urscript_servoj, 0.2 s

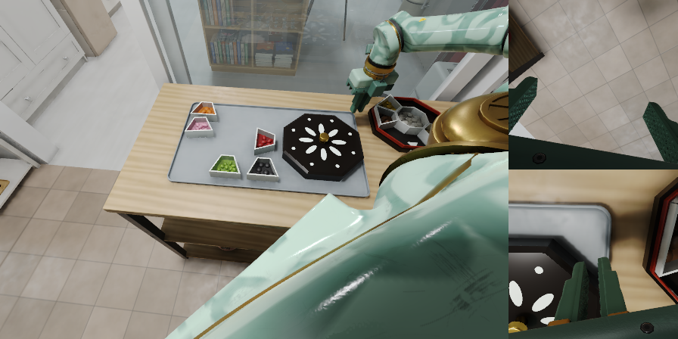R joints 76 97 -92 90 -109 76 3, 325 -616 78, 0 0 -100, -52 -85 0, 12. L joints 16 84 -20 129 107 -100 72, 342 384 121, 0 0 -100, 0 100 0, 110. Torso joints 289. Base. Camera 138 -45 550, 40 -34 -85, -65 -76 0
servoj([1.3217, 1.6874, -1.6113, 1.5791, -1.8976, 1.3255, 0.0570]) # right
rq_move(227) # right
servoj([0.2718, 1.4747, -0.3548, 2.2587, 1.8738, -1.7379, 1.2592]) # left
rq_move(0) # left
set_torso([0.289])
set_base([0.000, 0.000, 0.0000])

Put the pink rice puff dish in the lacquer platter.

servoj([1.3134, 1.6055, -1.5579, 1.6802, -1.9864, 1.3732, 0.0466]) # right
set_base([0.000, 0.000, -0.0001])
